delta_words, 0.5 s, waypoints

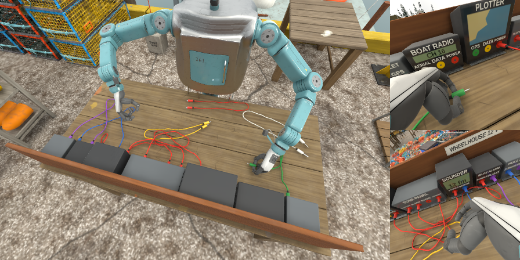R -304 690 508, 80 57 -21, -56 56 -61, 15, tips 18 26 107, 17 68 108, 7 43 74. L 266 837 287, -44 89 11, 24 0 97, 1, tips 18 -34 106, 20 -57 108, 7 -43 68. Base. Camera 1672, -2 86 51, 100 3 0

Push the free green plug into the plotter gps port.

R right 0 open 1t500500500i499501500m500500499 L right 5 up 36 near 1 tipaway 0 close 1t501490495i501511494m500499495 B500500500
